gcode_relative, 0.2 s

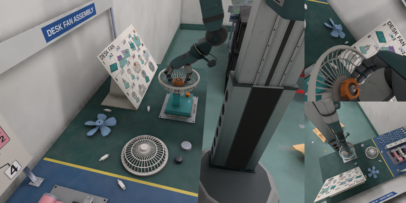R 23 -377 154, -12 -5 -99, 4 -100 5, 49, tips 15 15 124, 21 79 126, 3 78 125. Base. Camera 728 -350 608, -76 -16 -63, -17 98 -4

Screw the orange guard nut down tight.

G91 G1 X0.7 Y0.7 Z-0.4 A-2.7 B13.7 C14.6 S48.7
